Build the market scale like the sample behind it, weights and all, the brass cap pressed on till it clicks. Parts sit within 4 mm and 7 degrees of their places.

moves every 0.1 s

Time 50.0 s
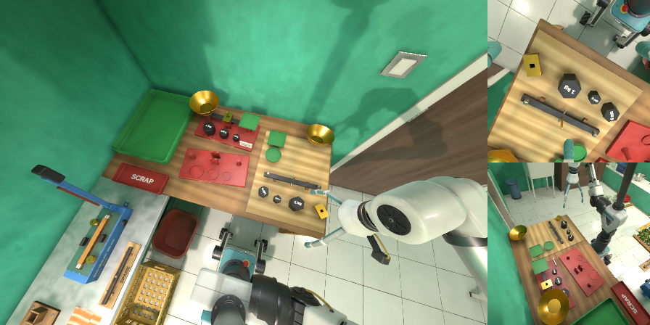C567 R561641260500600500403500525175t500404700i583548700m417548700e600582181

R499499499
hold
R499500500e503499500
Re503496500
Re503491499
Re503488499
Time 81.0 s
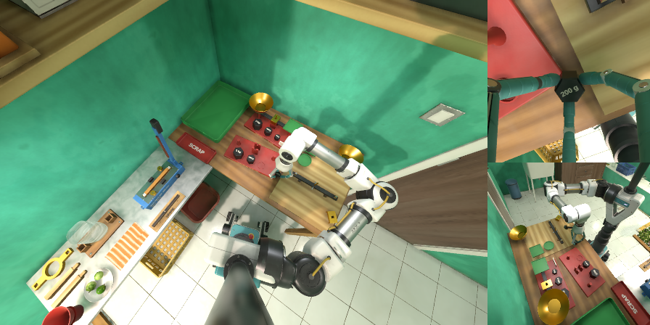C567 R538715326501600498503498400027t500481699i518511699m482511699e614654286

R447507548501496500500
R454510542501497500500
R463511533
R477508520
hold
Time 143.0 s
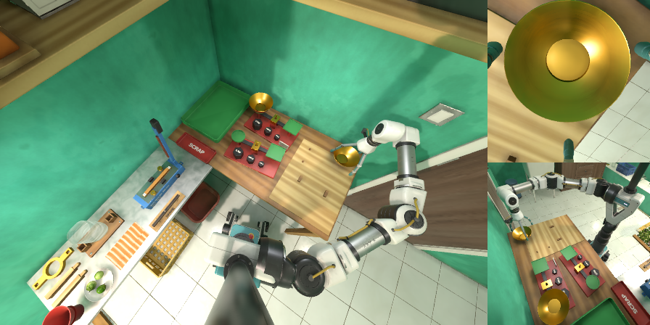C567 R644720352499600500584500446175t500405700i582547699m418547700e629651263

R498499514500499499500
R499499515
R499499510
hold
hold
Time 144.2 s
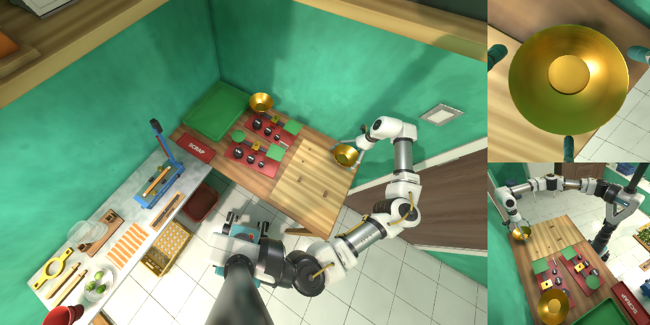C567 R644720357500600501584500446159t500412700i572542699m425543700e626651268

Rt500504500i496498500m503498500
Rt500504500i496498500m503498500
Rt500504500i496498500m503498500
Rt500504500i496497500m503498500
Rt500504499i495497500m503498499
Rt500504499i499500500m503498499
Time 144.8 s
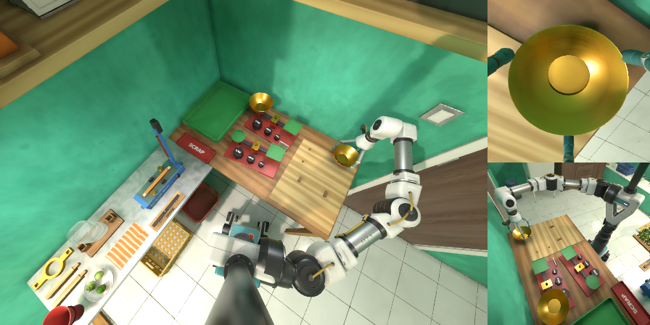C567 R644720357500600501584500446143t500421699i565538699m431539699e626651268

Rt500504500m504498500
Rt500506500m501500500
Rt500504501i494496501m505497501
Rt500508501i486492501m512492502
Rt500513502i480488502m519488503
Rt500514501m520488502
Rm519489502
hold
R498497500
R496487500
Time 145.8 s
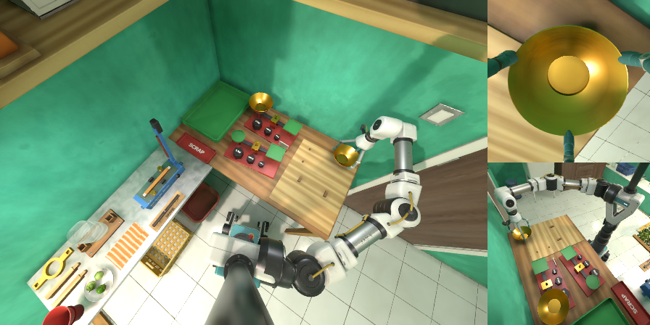C567 R644720357500600501584500446138t500425699i564537700m434539699e626651268

R491475501
R477463503
R461457505
R446459507
R437463509
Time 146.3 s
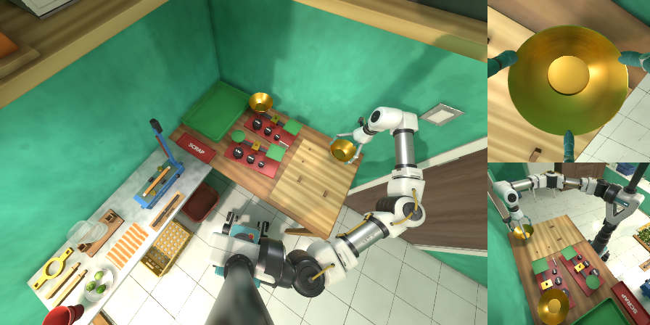C567 R631706359500600501584500446138t500425699i564537700m434539699e625646269

R433469509500499500500
R431472510
R430476510500498500500e487488519
R429477511
R428479511500498500500
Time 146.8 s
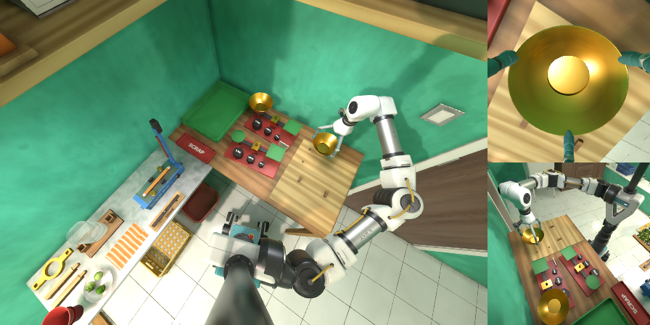C567 R602695363501600501585500447138t500425699i564537700m434539699e621640275

R428480511500498500500
R428482510
R428484510500498501500
R428485511500498501500
R427486511500498500500
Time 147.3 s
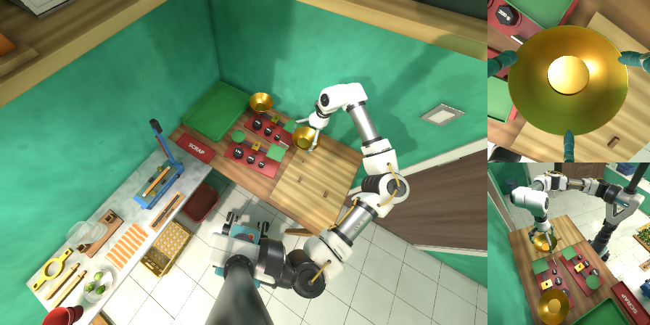C567 R573689367500600501587500450138t500425699i564537700m434539699e611636286

R427486511500498500500
R427487511500498500500
R427489511501498501500
R427490511501498501500
R427491510501498501500e457492527
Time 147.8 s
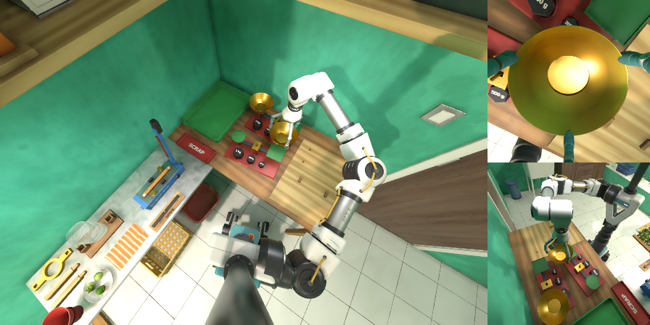C567 R543685372500600501588501452138t500425699i564537700m434539699e595633299

R427491510500498500500e452491526
R427493511500498500500
R427495511500498500500
R427497511501498500500
R426499511
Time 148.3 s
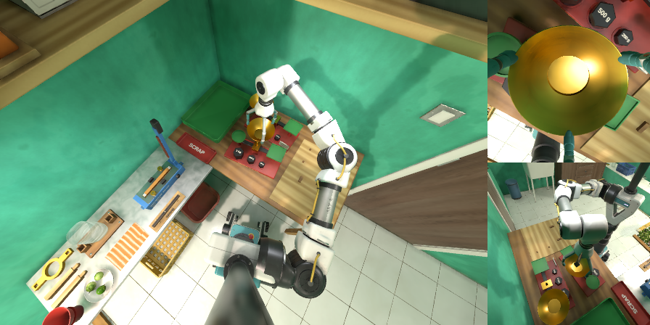C567 R513683376500600501589500455138t500425699i564537700m434539699e573630310

R427502510
R429506510501499500500
R440513509
R455518506
R473515503
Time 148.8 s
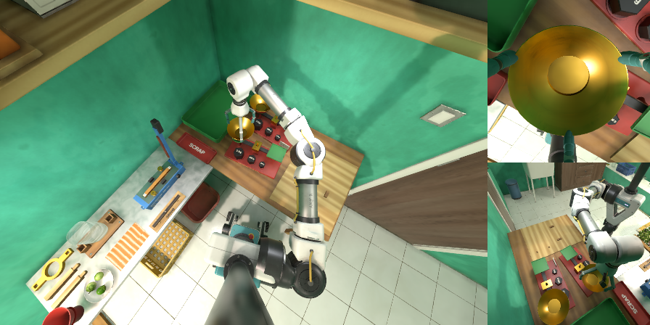C567 R489687380501600502590500456138t500425699i564537700m434539699e550631315

hold
hold
hold
hold
hold
R500503498499500501500
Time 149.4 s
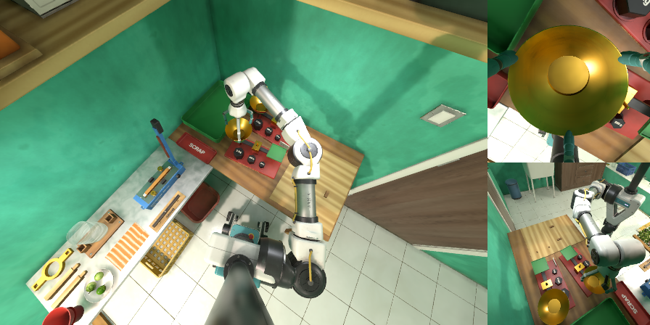C567 R486690380500600502590501456138t500425699i564537700m434539699e548633315

R500508498
R500512498499499501500
R499511499
R498509499
R498506499
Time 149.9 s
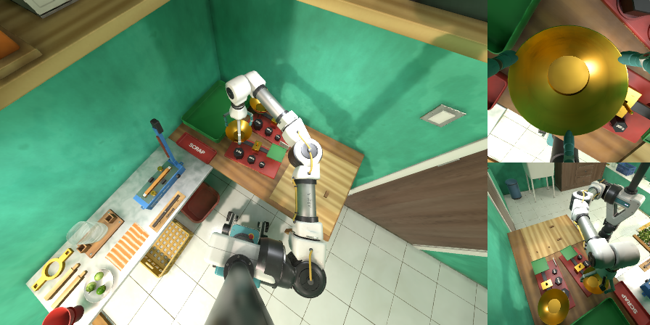C567 R486694380499600501590501457138t500425699i564537700m434539699e549635316

hold
R499501499
hold
R499500499
hold
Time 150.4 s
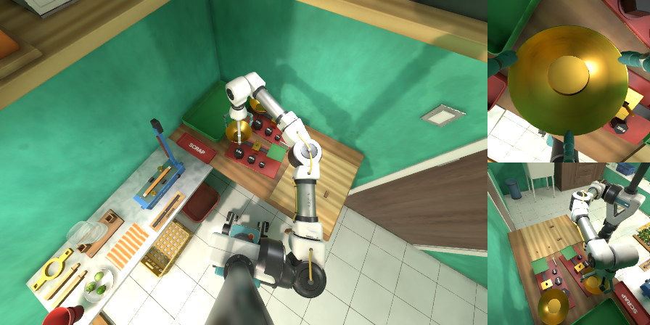C567 R486695380499600501590501457138t500424699i564537699m433539699e549636316

hold
Rt500507501i491495501m509495501
R499498499t500501500i500500501m500500501
Rt500499500i501500500m499500500
R499494499t500498500i501500500m499500500
R499483498t500498500i501501500m499501500
R501467498t500498500i502501500m498501500
R508449495t500492500i508505500m493504500
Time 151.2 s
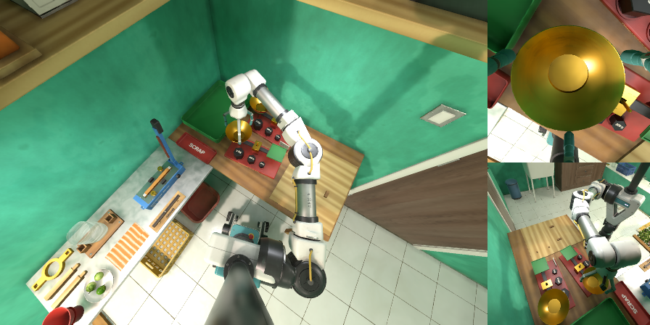C567 R487690380499600501590501457145t500421699i567539700m430541699e548633315

R517437492t500488501i512506500m489506500
R524432489t500485501i514508500m488507500
R525436488i509505500m493504500
R521453489t500496500
R516473492
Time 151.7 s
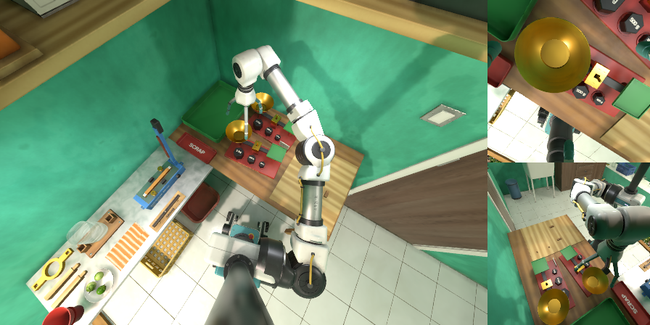C567 R496665377499600501590502457175t500403700i583548700m416549699e552621312

R509489495
hold
hold
hold
hold
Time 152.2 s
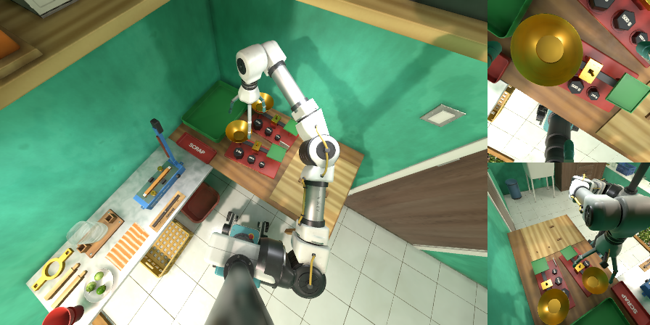C567 R498663376499600501590501457175t500404700i584548700m416549699e554619311

hold
hold
hold
hold
hold
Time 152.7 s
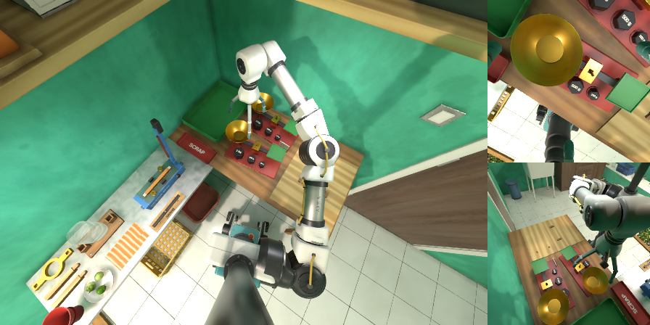C567 R498663376499600501590501457175t500404700i584548700m416549699e554619311

done
